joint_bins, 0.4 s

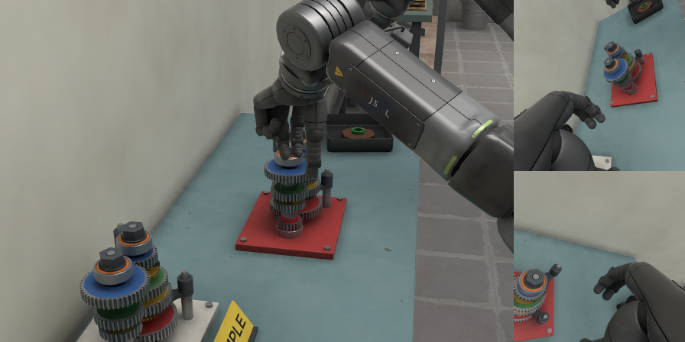R joints 140 20 -100 107 -85 99 -68, 443 -59 1076, 0 0 -100, 85 -53 0, 60, tips 15 9 124, 24 84 125, 6 84 125, -10 40 66, -22 39 60. L joints 121 67 -85 94 120 -84 -27, 463 305 1079, -1 0 -100, -49 87 0, 60, tips 15 -9 124, 24 -84 126, 6 -85 126, -10 -40 66, -22 -39 60. Torso joints 204. Base. Camera 326 1105 1435, 22 -88 -42, -97 -23 -2

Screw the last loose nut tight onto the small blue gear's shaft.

130 143 134 146 128 124 115 158 128 128 128 128 128 128 128 128 128 128 128 128 128 128 128 128 128 128 127 128 128 127 161 128 128 128 128 128 128 128 128 128 128 128 128 128 128 128 128 128 128 128
